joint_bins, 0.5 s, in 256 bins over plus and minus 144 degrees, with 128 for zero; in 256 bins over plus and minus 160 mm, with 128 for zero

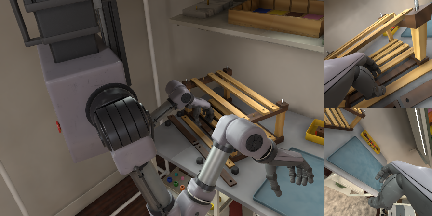R joints 7 9 138 -3 -105 -18, 420 -342 275, 7 -36 -93, 98 18 0, 52, tips 15 13 125, 24 80 126, 5 80 126, -14 80 122, -35 81 110. L joints 2 -6 111 -2 -74 0, 490 226 112, 4 -8 -100, -100 -1 -4, 35, tips 15 -22 124, 23 -72 125, 5 -72 125, -13 -72 122, -34 -73 110. Torso joints 689. Base. Camera -58 -761 924, 28 79 -54, 91 -40 -11

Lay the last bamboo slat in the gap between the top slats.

128 128 128 128 128 128 140 128 128 128 128 128 128 128 128 128 128 128 128 128 128 128 126 129 119 128 139 129 92 128 128 128 128 128 128 128 128 128 128 128 128 128 128 128 128 128 128 128
